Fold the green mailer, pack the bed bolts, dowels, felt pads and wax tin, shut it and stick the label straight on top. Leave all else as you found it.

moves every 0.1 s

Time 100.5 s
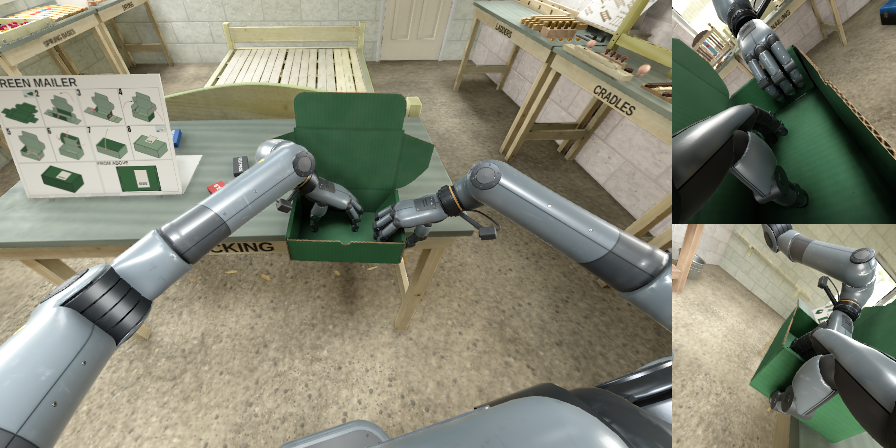C548 R528622344475597501403475501036t517525623i526578625m506578624r484584621e611578272 L493624361500600502401501488079t517502623i528406625m506406624r483405621e421581286 E485548

Rt501512497i500493499m500495499r500498500
R499499500500501499500t501513497i500493499m500495499r500498500 L498509498498500500500
R498498501500501498500t501514497i500493499m500495500r500498500 L496515497
R499498501500501496500t501514497i500493499r500497500 L496517496498501501500
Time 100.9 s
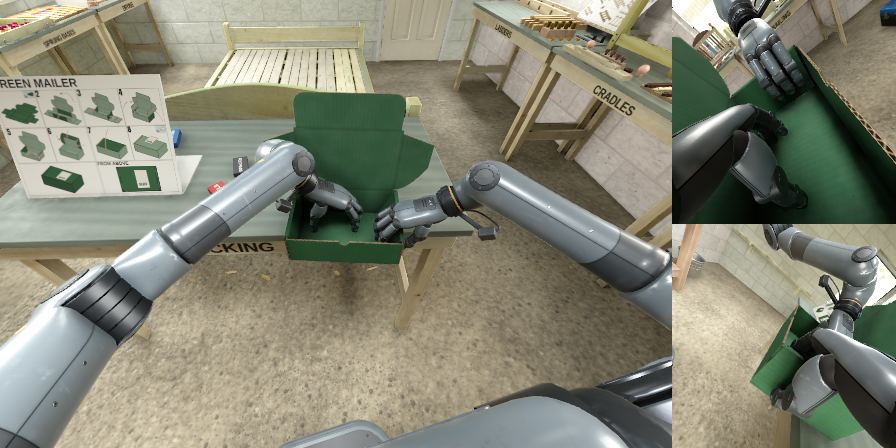C548 R528622344476597501403476502029t517529622i526574624m506574624r484582621e611577273 L493624361501600501401501487079t516502623i528406625m506407624r483405621e421581286 E485548

R500498502500501494500t501516496i500492499m500495500
R499498503499500492500t501516495i499492499m500495499r500497500
R500498503499500491500t501517494i499491498m500494498r500497500
R501500503500500488500t501518494i499490498m500493499r500497500
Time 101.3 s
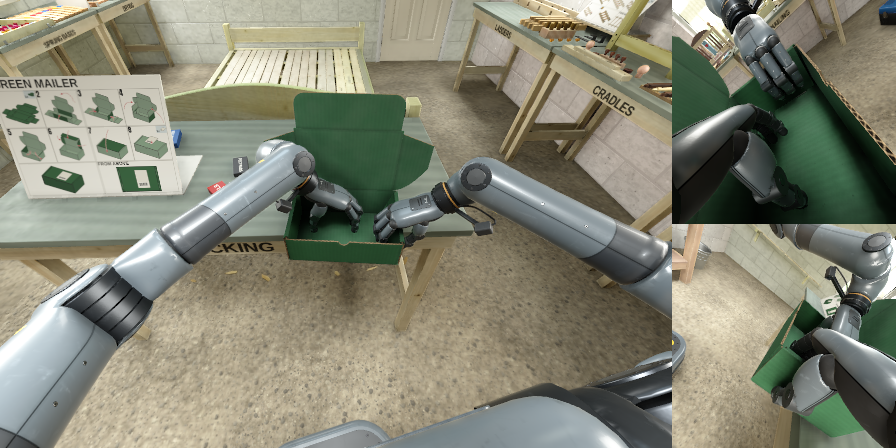C548 R529622344485599500401485502023t518532623i526572624m506571624r485578621e611574276 L493624361500600501401500488080t516502623i528406625m506407624r483405621e421581286 E485548

R500501502500500485500t501519494i499489498m500493499r500497500
R500503503500500485500t501519493r500497500
R500506503499500488500t502520492i499488497m500493498r500497500
R501508503499500492500t502522491r500496499
